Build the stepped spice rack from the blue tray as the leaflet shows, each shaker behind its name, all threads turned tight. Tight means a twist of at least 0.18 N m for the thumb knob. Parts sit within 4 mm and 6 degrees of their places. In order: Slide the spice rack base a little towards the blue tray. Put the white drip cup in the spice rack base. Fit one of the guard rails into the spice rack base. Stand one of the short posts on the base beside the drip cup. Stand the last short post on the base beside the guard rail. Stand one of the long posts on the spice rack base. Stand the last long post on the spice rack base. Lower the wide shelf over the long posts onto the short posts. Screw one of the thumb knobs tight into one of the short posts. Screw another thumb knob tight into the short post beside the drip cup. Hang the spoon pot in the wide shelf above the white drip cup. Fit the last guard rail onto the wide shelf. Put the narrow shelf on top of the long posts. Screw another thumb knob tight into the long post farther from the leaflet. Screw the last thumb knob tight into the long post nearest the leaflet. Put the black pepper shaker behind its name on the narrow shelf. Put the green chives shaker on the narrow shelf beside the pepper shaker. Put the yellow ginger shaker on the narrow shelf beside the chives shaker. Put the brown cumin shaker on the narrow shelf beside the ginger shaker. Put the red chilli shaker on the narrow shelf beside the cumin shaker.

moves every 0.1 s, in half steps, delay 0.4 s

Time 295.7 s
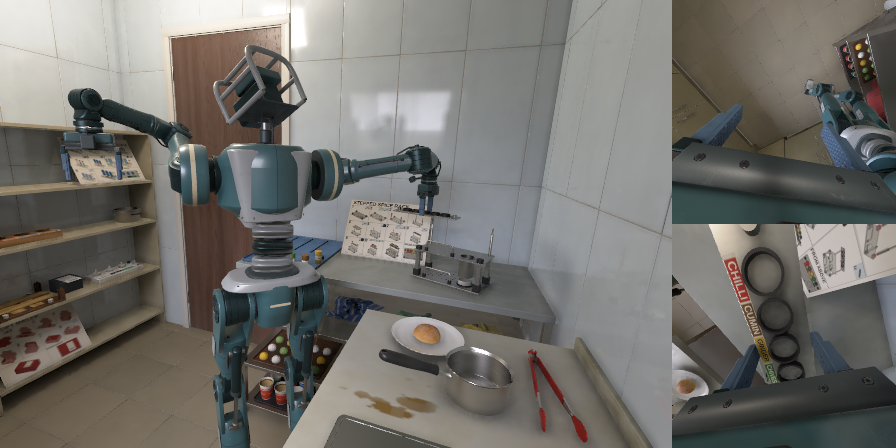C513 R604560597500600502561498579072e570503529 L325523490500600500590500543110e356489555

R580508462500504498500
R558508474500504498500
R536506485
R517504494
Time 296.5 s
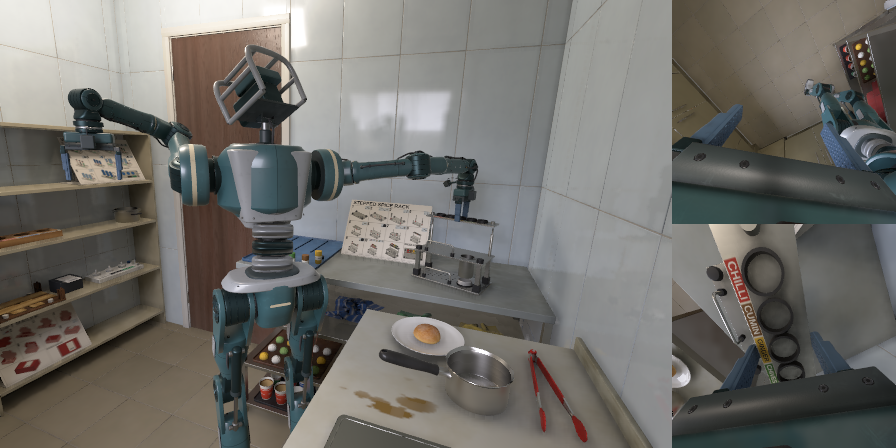C513 R633563584500600502566498575072e572508538 L325523490500600500590500543110e356489555

R500504502
R500510500
R500512500
R500512500
R500510500
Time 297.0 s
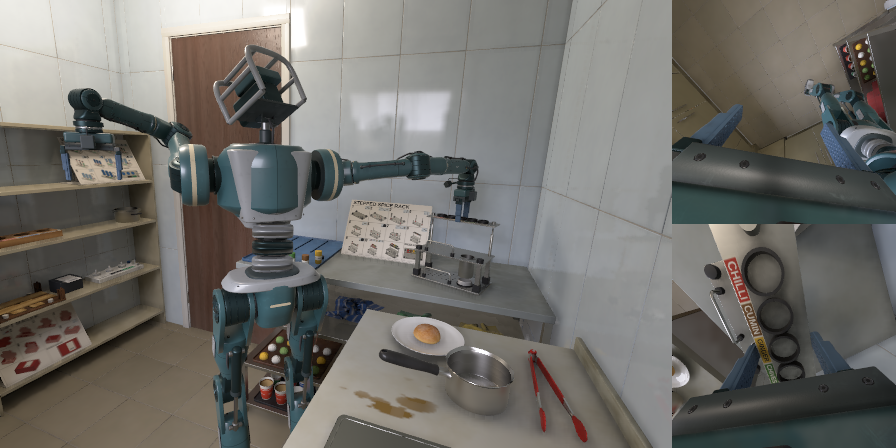C513 R633564584501600502566498575072e572508538 L325523490499600500590501543110e356489555

R500506500
R500502500
R498500500
hold
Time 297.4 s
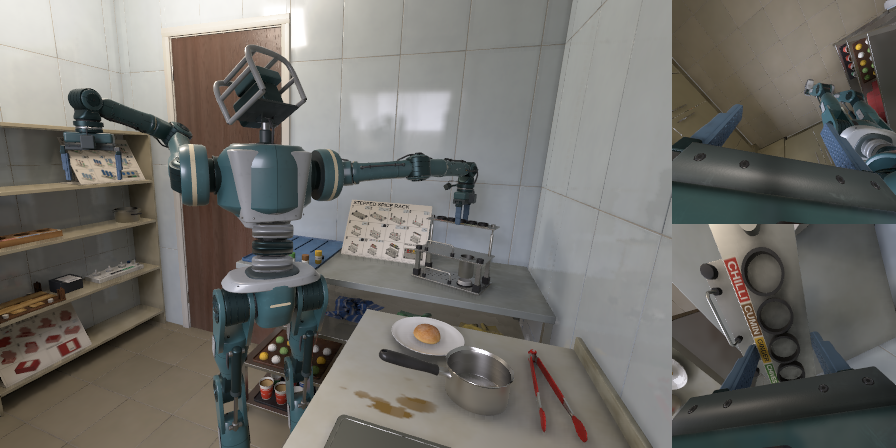C513 R633567584501600502566498575072e572509538 L325523490499600500590501543110e356489555

hold
R500498500502500500500
hold
hold
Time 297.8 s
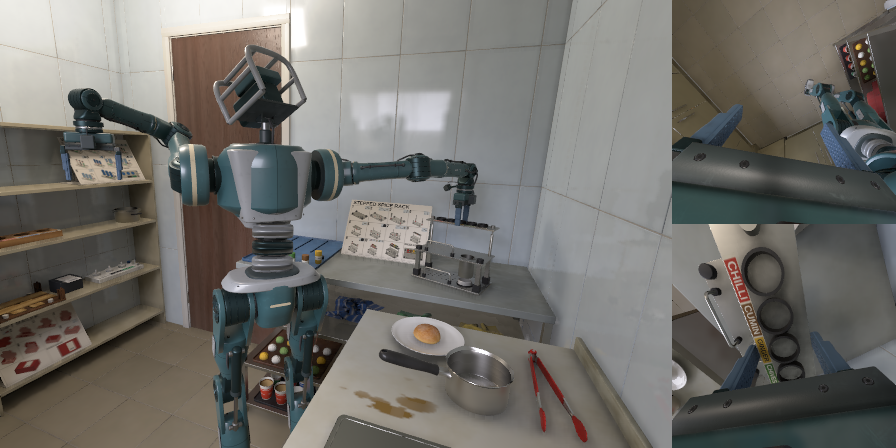C513 R633567584501600502566498575072e572510538 L325523490499600500590501543110e356489555

R500502500
R500504500
R500510500
R500514500
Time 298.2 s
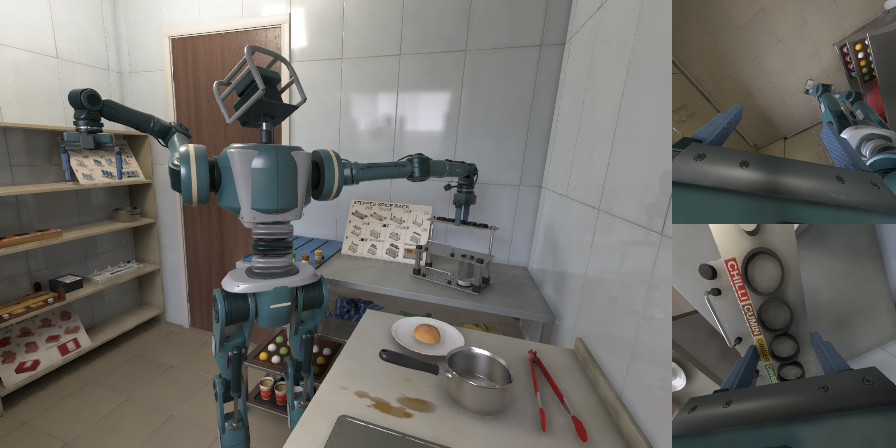C513 R633567584500600503566498575072e572510538 L325523490499600500590501543110e356489555

R500516500
R500514500
R500510500
R500506500
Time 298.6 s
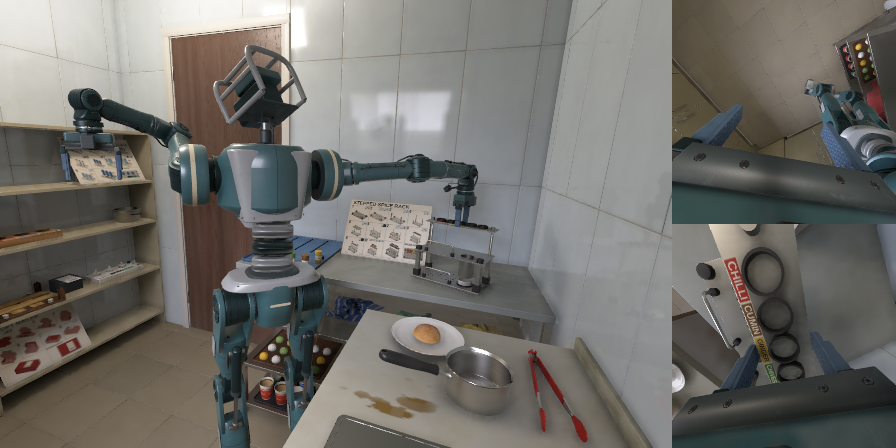C513 R633569584500600503566498575072e572511538 L325523490499600500590501543110e356489555

R500502500
hold
hold
R500502500500500500510
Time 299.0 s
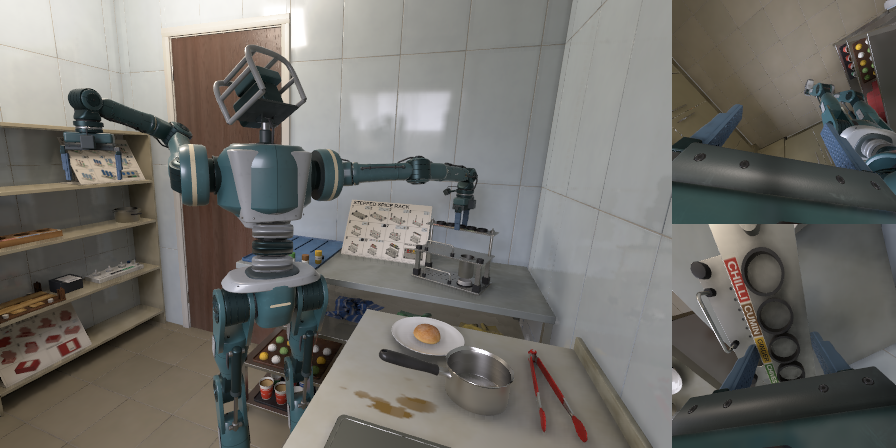C513 R633572584501600502566498575072e572512538 L325523490499600500590501543110e356489555

R500502500500500500509
hold
hold
R498494500
R498486500
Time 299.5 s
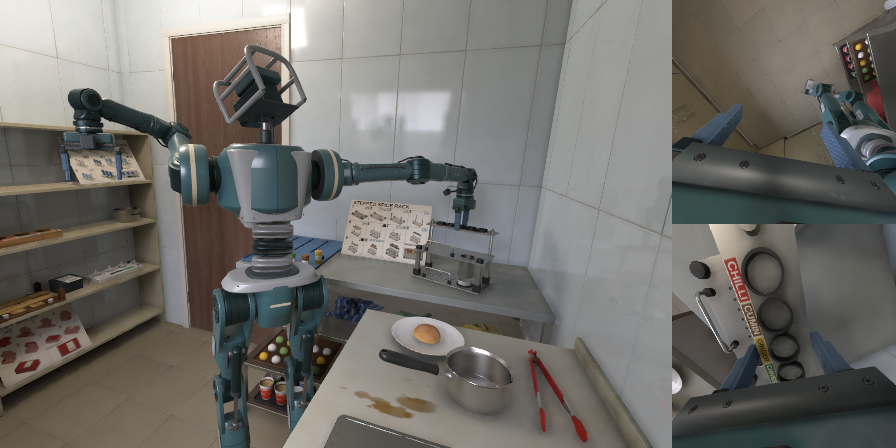C513 R633572584501600502566498575080e572512538 L325523490500600500590500543110e356489555

R494476501500498500500
R483468504500494500500
R460468511500486500500
R435472519500478500500
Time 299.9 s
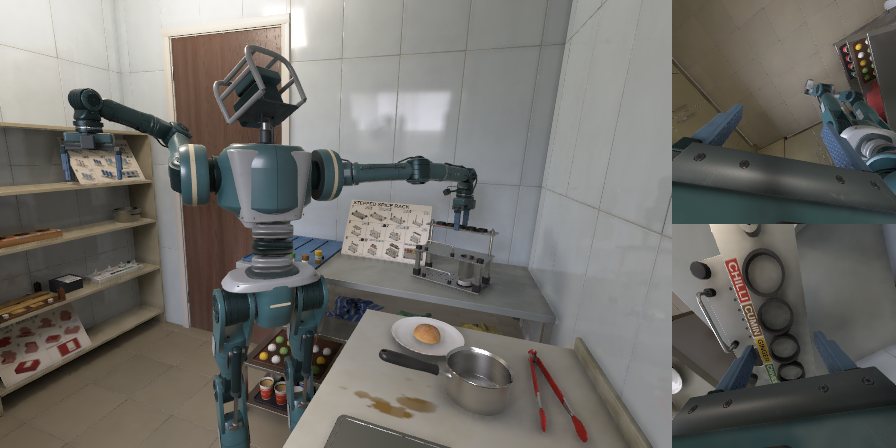C513 R632570584501600502565498576081e572511538 L325523490499600500590501543110e356489555

R414480527500472500500
R403484527500468500500
R401488529500466502500
R399494531500466502500
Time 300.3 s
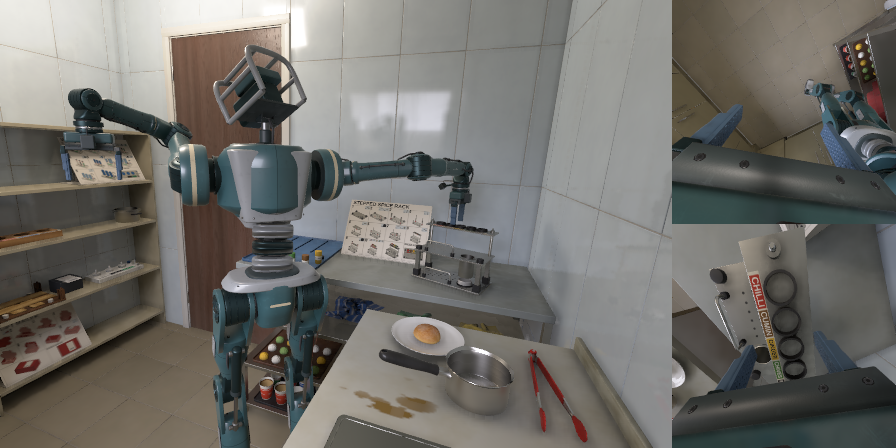C513 R622564587501600502556497583081e571507531 L325523490499600500590501543110e356489555

R399504531500466502500
R399514531500464502500
R399522531500464502500
R399528531500466502500
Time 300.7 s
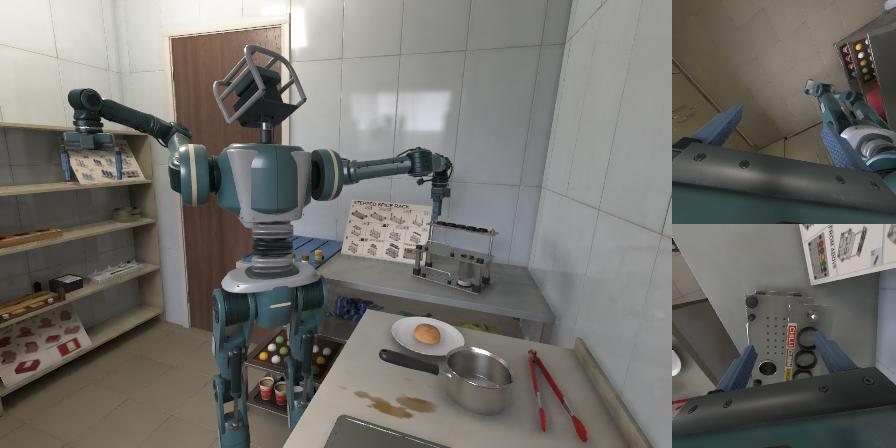C513 R603561592501600502536497593081e569504524 L325523490499600500590501543110e356489555

R399530531500466502500
R399528531500466500500
R401528531500466500500
R401530529500466502500
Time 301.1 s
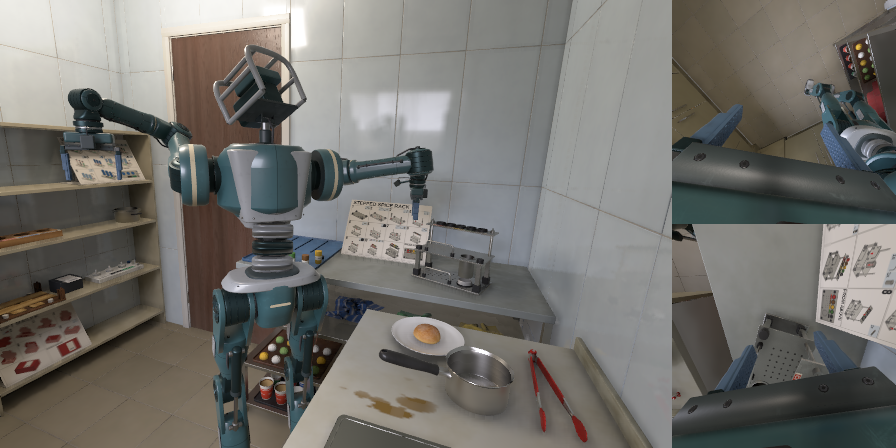C513 R582565599501600502511498599081e569504524 L325523490499600500590501543110e356489555

R401530529500466502500
R401528529500466500500e509518556
R399528531500466500500
R399528531500466502500
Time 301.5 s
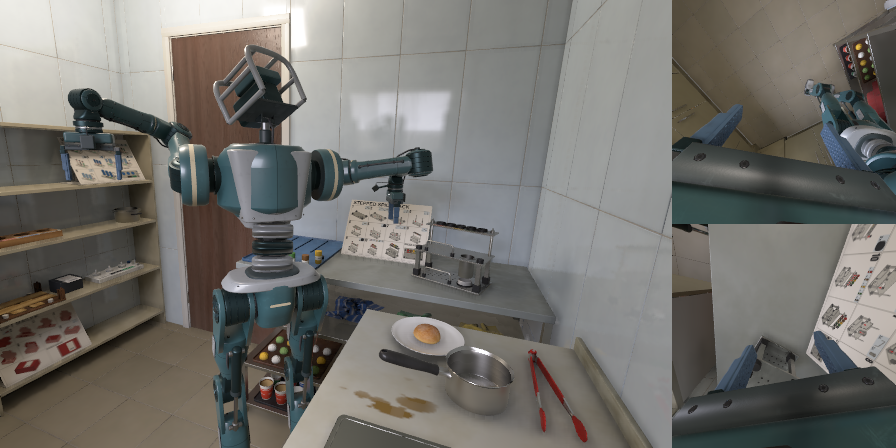C513 R560572606501600502485498599081e571505531 L325523490499600500590501543110e356489555

R401530529500466502500
R401528529500466500500
R399528529500466500500
R399528531500466500500
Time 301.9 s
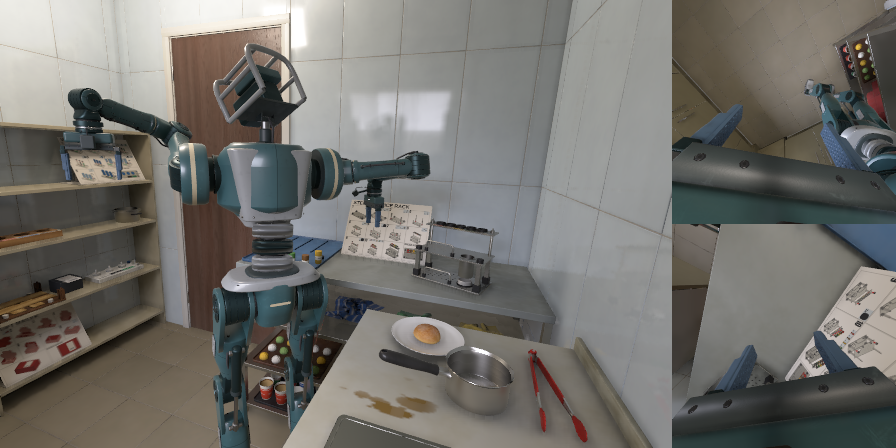C513 R538578612500600502460498592081e572509545 L325523490500600500590500543110e356489555

R401528531500466500500
R401528531500466502500
R401530529500466502500
R401530529500466500500
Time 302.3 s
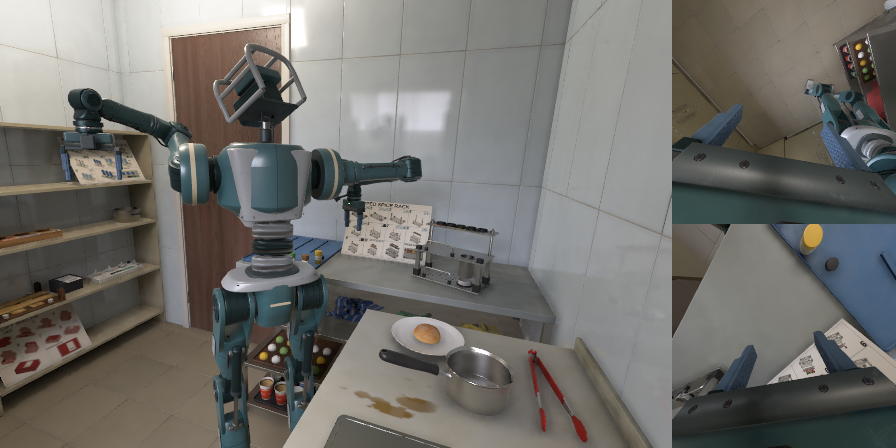C513 R516584618500600501438499579081e568514566 L325523490500600500590500543110e356489555

R401528529502466500500
R401528529502466500500
R401528529500466500500
R399528529500466502500e418528568
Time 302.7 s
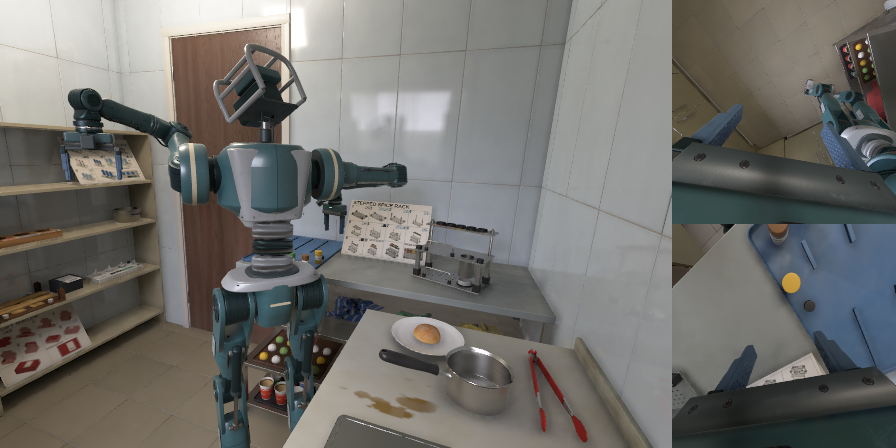C513 R495590625500600501420499560081e558522586 L325523490499600500590501543110e356489555

R399528531500466502500
R401526531502466500500
R401528529502466500500
R401530529500466502500
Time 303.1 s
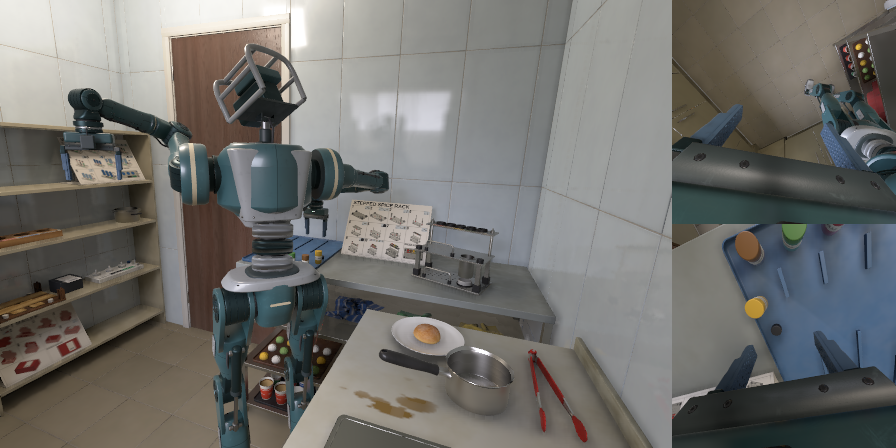C513 R473597631499600501408499538081e542529602 L325523490499600500590501543110e356489555

R401530529500466502500
R401528529502466500500
R401528531502466500500
R401528531500466500500
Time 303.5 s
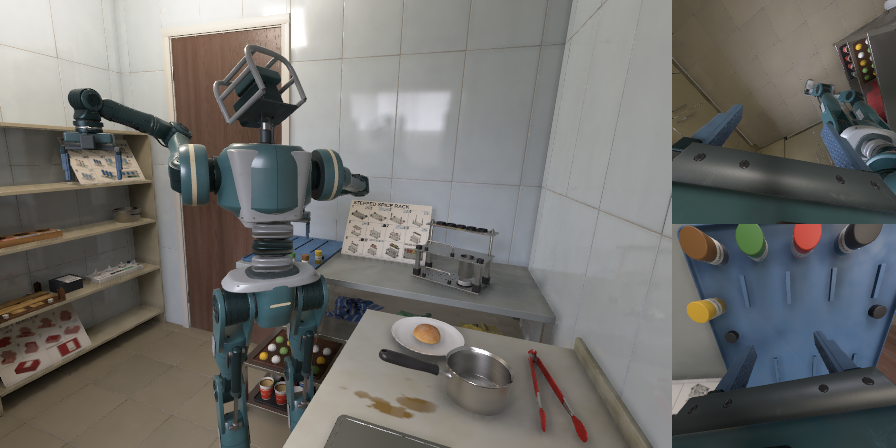C513 R449603638499600500401499510081e522535612 L325523490499600500590501543110e356489555

R403528529500468502500
R407526530502470502500
R424522524502474500500
R449514515502482500500
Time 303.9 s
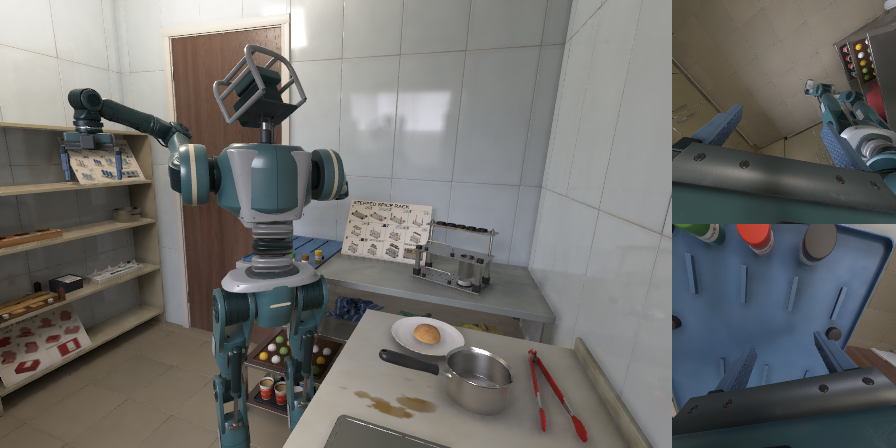C513 R430609644499600500401499488081e498540616 L325523490499600500590501543110e356489555

R474508511502490502500
R491502507
hold
hold
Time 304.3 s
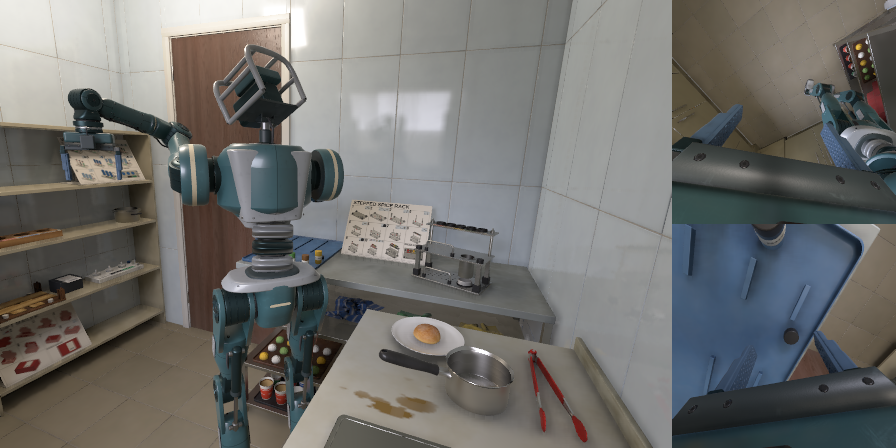C513 R413613648499600500405499469081e478542613 L325523490499600500590501543110e356489555

R500506500500500500460
R502514500500500500460
R502526500500500500460
R502532500500500500468
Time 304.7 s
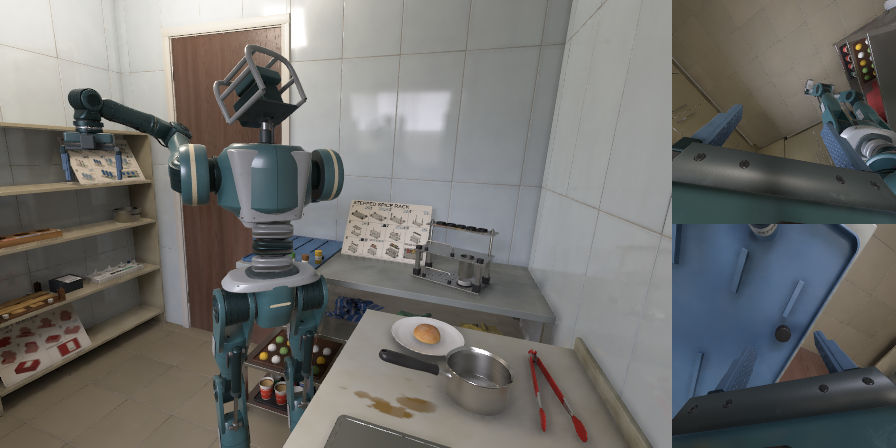C513 R412614649498600500405499468081e477542613 L325523490499600500590501543110e356489555

R500534500
R502528500
R502520500
R500512500
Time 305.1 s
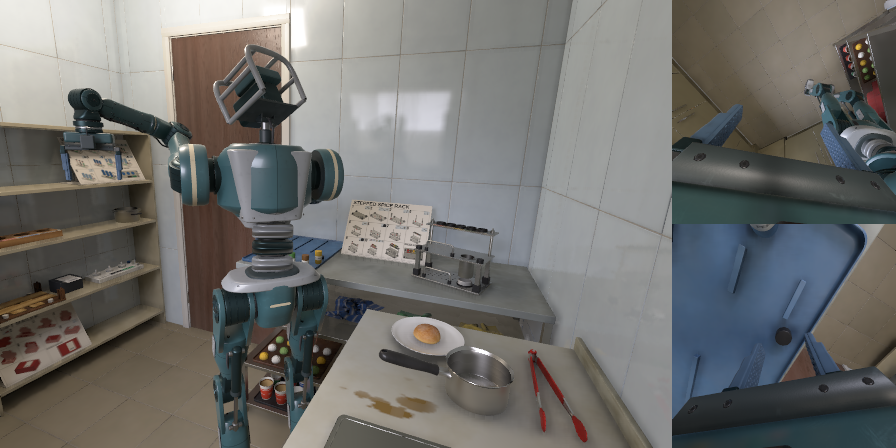C513 R413619649498600500405499467047e476545612 L325523490499600500590501543110e356489555

hold
hold
hold
R500500500500500500467
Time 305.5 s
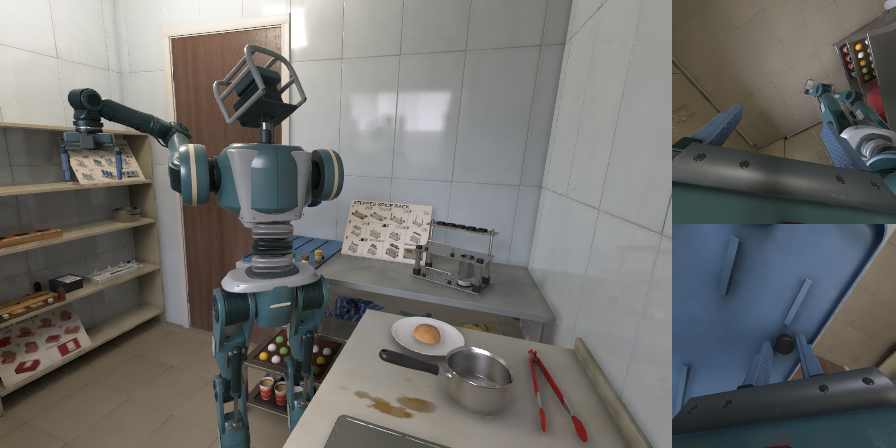C513 R413623649498600500405499468033e474547610 L325523490499600500590501543110e356489555

hold
R500500500
hold
hold
hold
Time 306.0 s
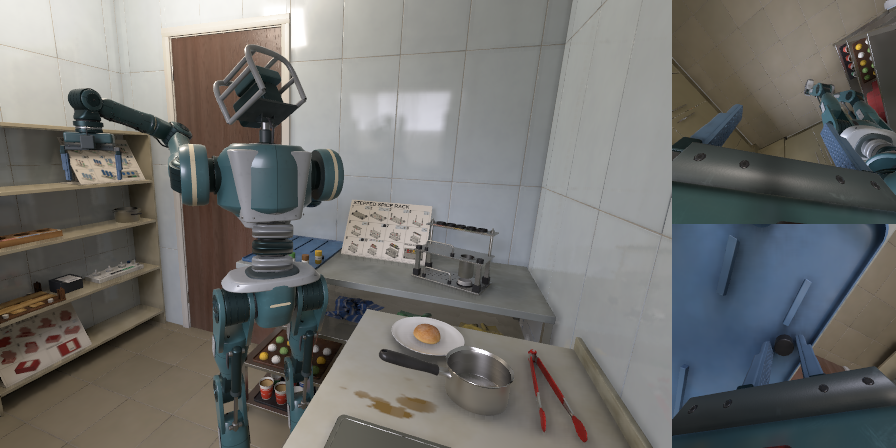C513 R413623649498600500405499468026e474547610 L325523490499600500590500543110e356489555

R500496500e501490504
R500490500
R500476502
R500462500
R500456500
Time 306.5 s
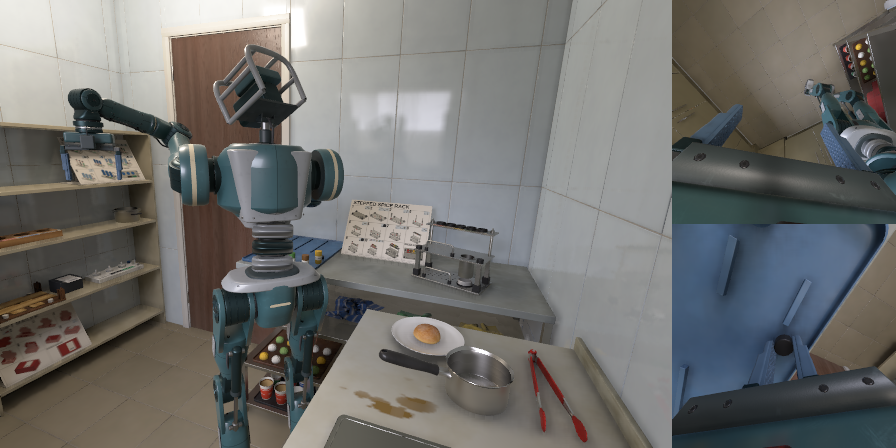C513 R413623649498600500405499468025e474546611 L325523490500600500590500543110e356489555

R500462500
R500476500
R500490500
hold
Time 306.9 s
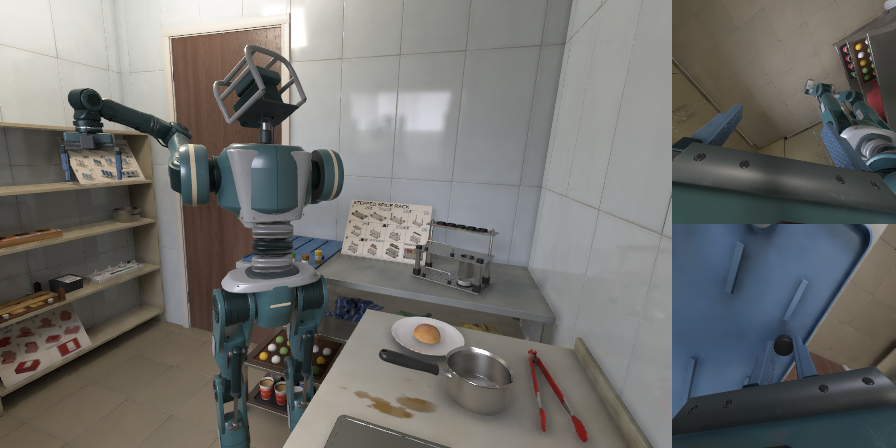C513 R413616649498600500405499468025e477543613 L325523490499600500590500543110e356489555

hold
B499499495
B495494480
R502500500 B491489462
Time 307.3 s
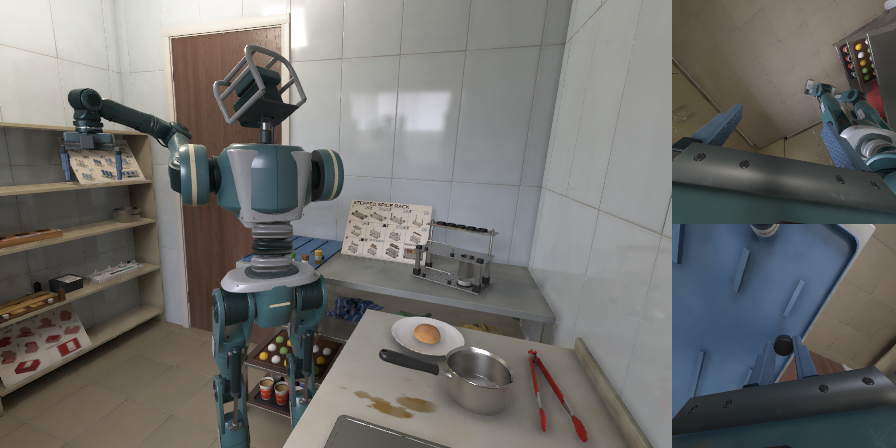C513 R413613649498600500405498467025e478541613 L325523490499600500590500543110e356489555

B487485449
B486484446
B488486453
B492491469
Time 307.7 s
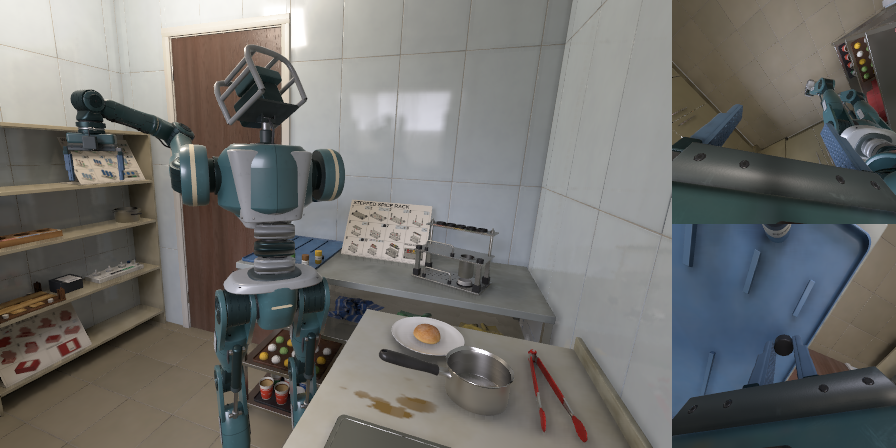C513 R423613650499600500404499473025e486541611 L327523496500600500592500538110e362489559

hold
R496500499500500498500
hold
hold
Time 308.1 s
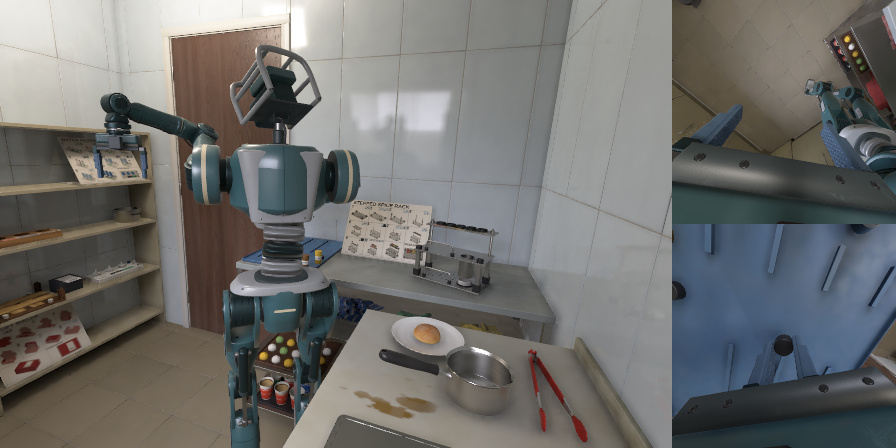C513 R452613650498600501401498487025e508541602 L336522511499600500597501525110e378489568

hold
hold
hold
hold
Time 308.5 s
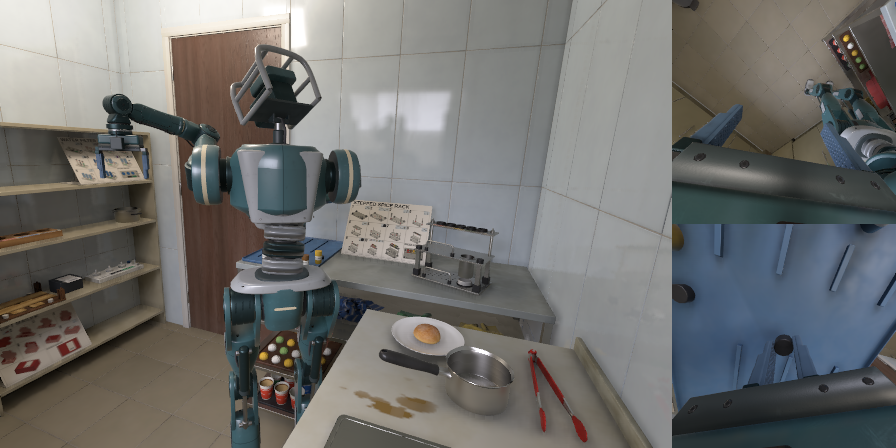C513 R451613650499600501401499486025e508541602 L334523510500600500597500525110e377489568

hold
R511496495500502500500
R526492487500506500500
R551484479500514500500
R573478470500520500500
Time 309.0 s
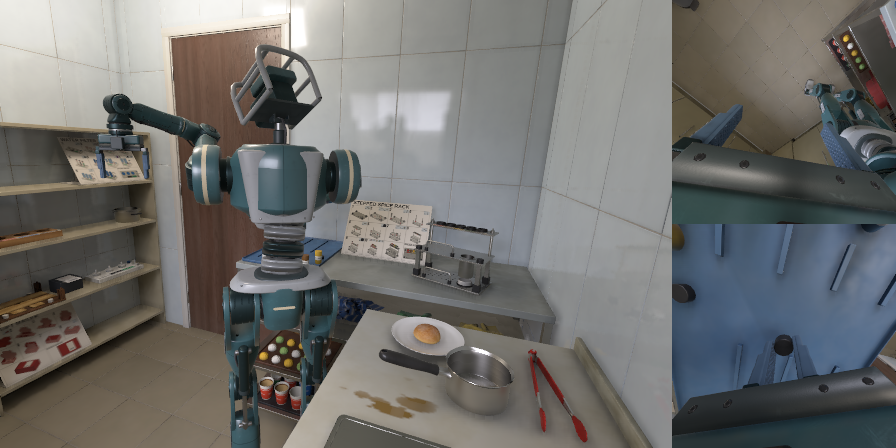C513 R451613650499600501401499486025e508541602 L335523510499600500597500525110e377489568

R588472463500522500500
R592472460498522500500
R594472460498522500500
R594470460498524500500
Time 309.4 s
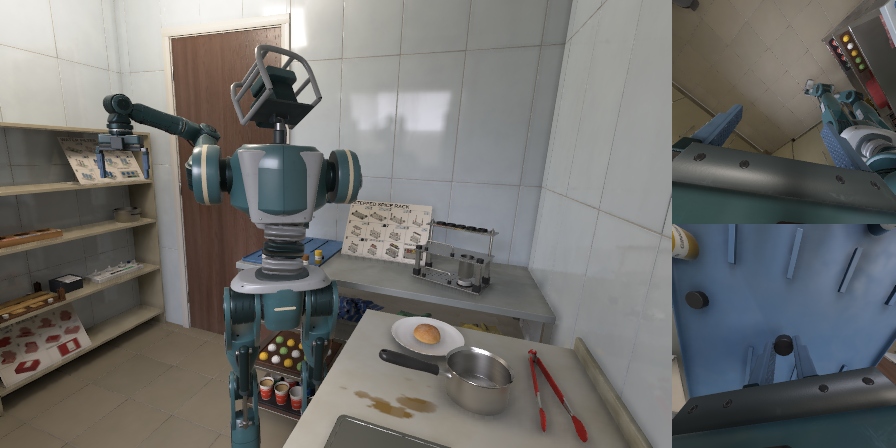C513 R459610647499600501400499494025e522540602 L335523510500600500597500525110e377489568

R594470460498524500500e592476460
R594472460498524500500e589474454
R592470460498524500500e584472449
R592470460498524500500
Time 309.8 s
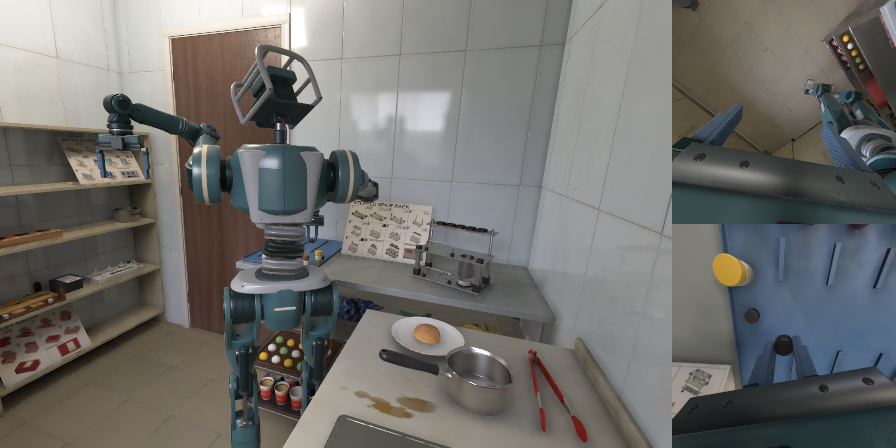C513 R479604638499600502401499510025e544537596 L335523510500600500597500525110e377489568

R594470460500524500500
R594472460500522500500
R592472460498522500500
R592472460498524500500
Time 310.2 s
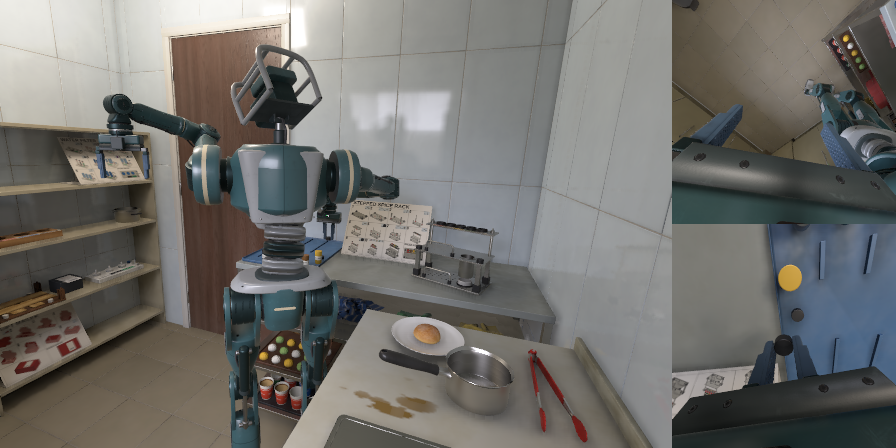C513 R499598630499600501404499528025e563531585 L335523510500600500597500525110e377489568

R592472460500524500500
R592470460500524500500
R594470460498524500500
R594472462498522500500
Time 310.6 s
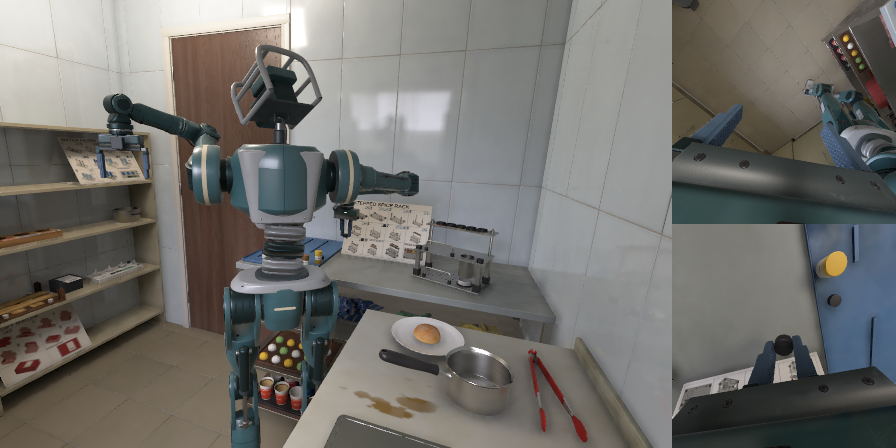C513 R519592621499600502410498544025e577525568 L335523510500600500597500525110e377489568

R592472462500522500500
R592470460500524498500
R592470460498524498500e513478419
R592472460498524500500e506484424
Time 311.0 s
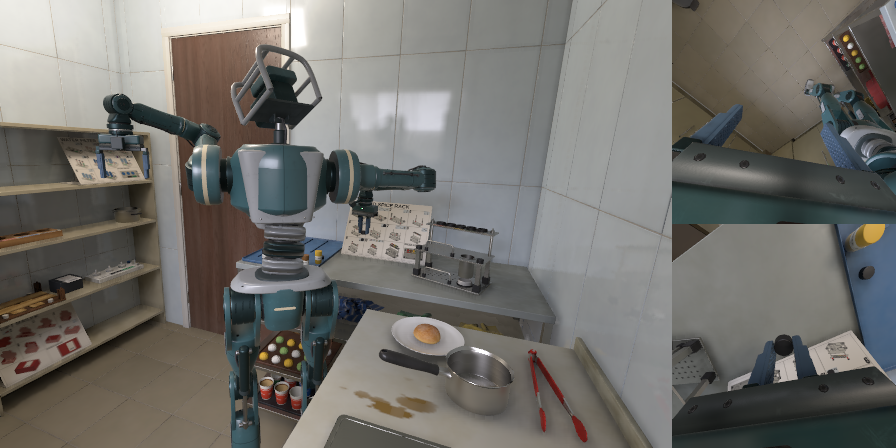C513 R539585612499600502420498560025e585518550 L335523510500600500597500525110e377489568

R594472460500524500500e502484428
R594472460500522500500e499488431
R592470462500522500500
R592472462500524500500
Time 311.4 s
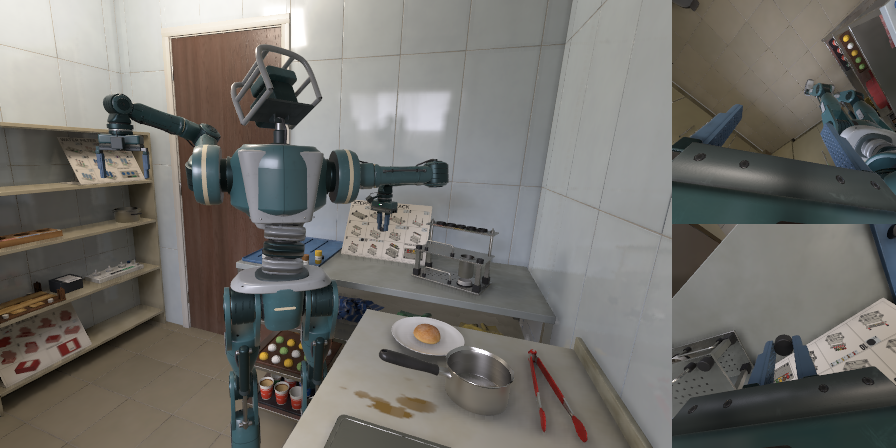C513 R559579604500600502431498573025e588513532 L335523510499600500597500525110e377489568

R594472460500524500500
R594470460500524500500
R592470460498524498500
R592474462498522498500
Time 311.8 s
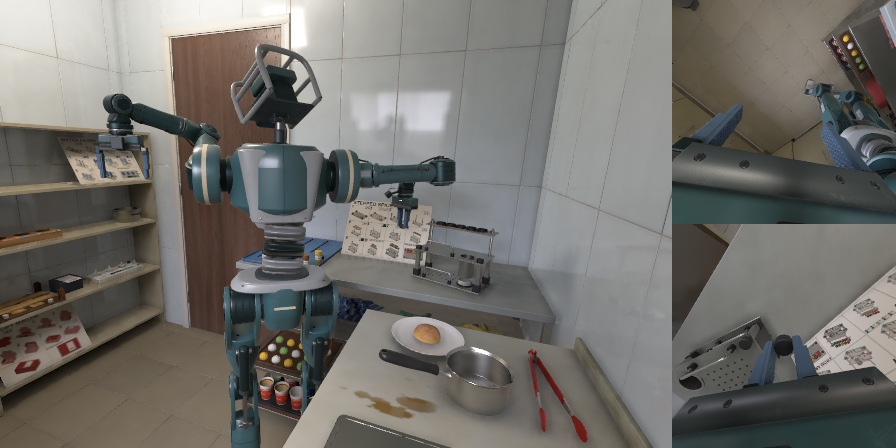C513 R582572594499600502447498585025e587510518 L335523510499600500597500525110e377489568

R592478462500522500500e496500483
R592480460500524500500e498506488
R592484460500524498500e500502498
R594490462500524498500
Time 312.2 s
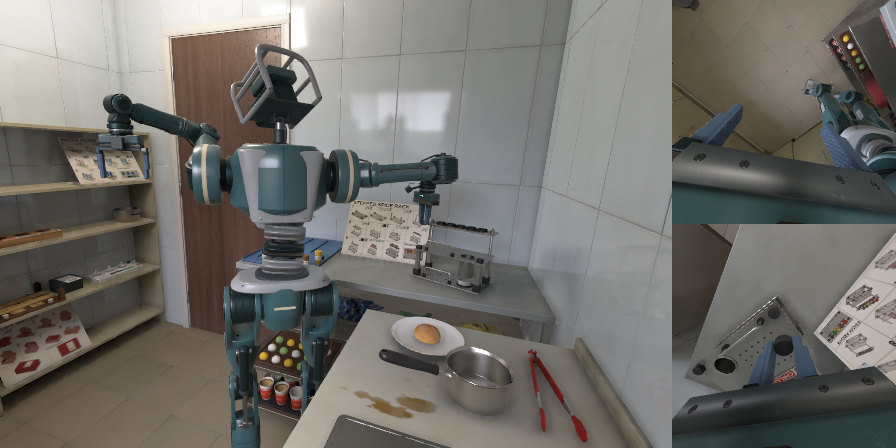C513 R603566586500600502462498593025e586508511 L335523510500600500597500525110e377489568

R594494460500524500500
R592496460498522500500
R592496460498522498500
R592496462500524498500
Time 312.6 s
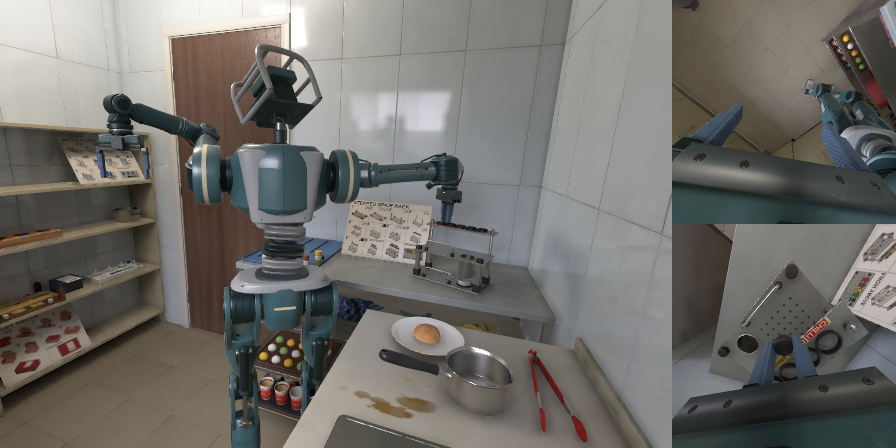C513 R620563578500600502477498597025e586509510 L335523510500600500597500525110e377489568

R590496464500524498500
R583498467498520498500
R562498476498514498500
R536500487500508498500
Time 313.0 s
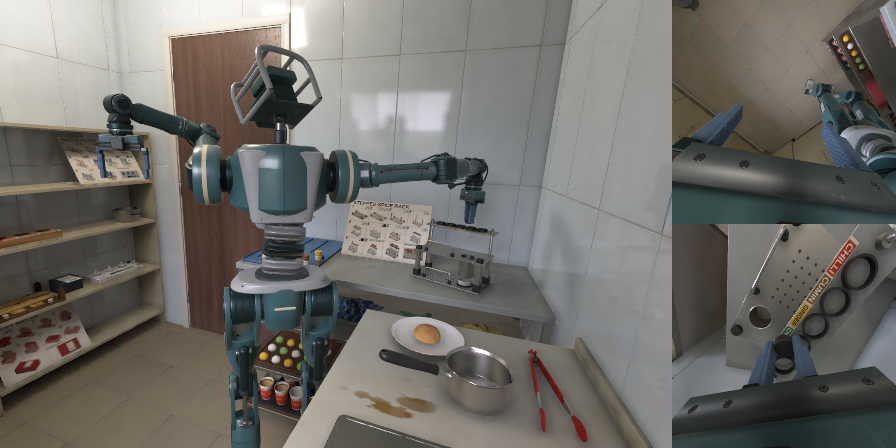C513 R640562569499600502495498600025e587509517 L335523510500600500597500525110e377489568

R517500494500504498500
hold
hold
hold
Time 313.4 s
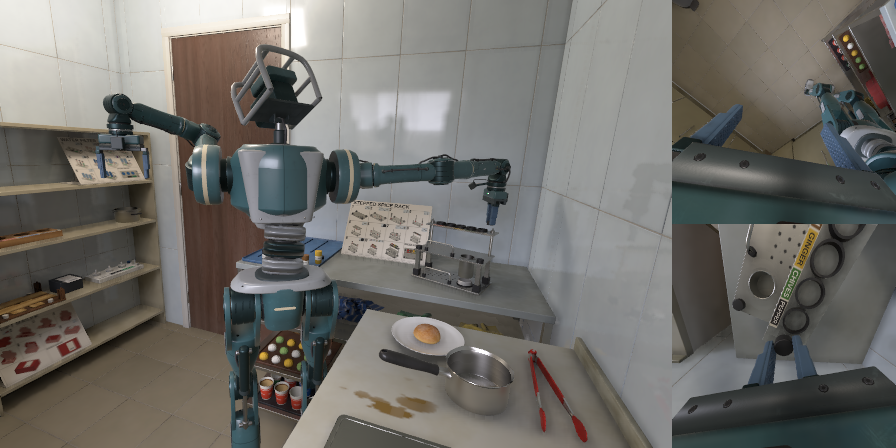C513 R655562563499600502508498600025e588511529 L335523510500600500597500525110e377489568

R500504502
R499508504498500500500
R499512504
R500516502
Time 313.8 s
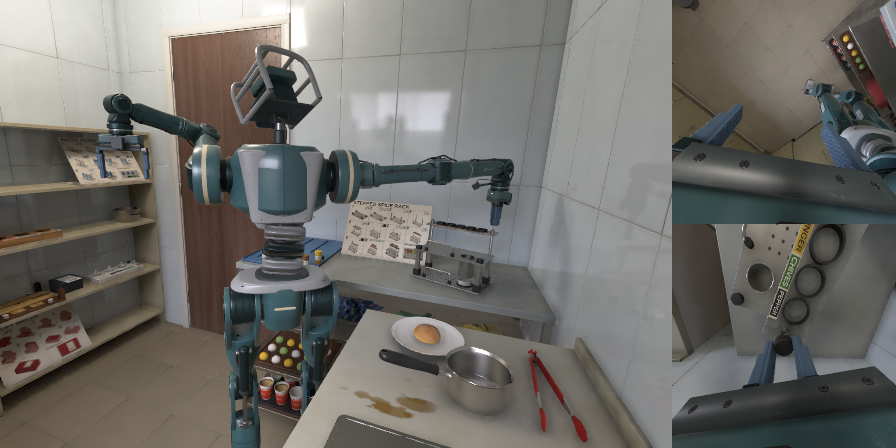C513 R657562562500600503509497600025e588511530 L335523510499600500597500525110e377489568

R500516502
R500514502
R500512500
R500508500
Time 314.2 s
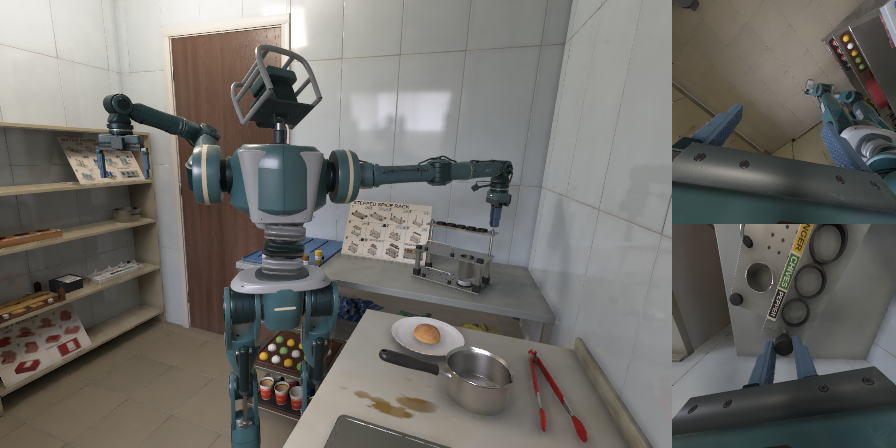C513 R657564563500600502509498600025e588512531 L335523510499600500597500525110e377489568

hold
hold
hold
R502504500500544502500
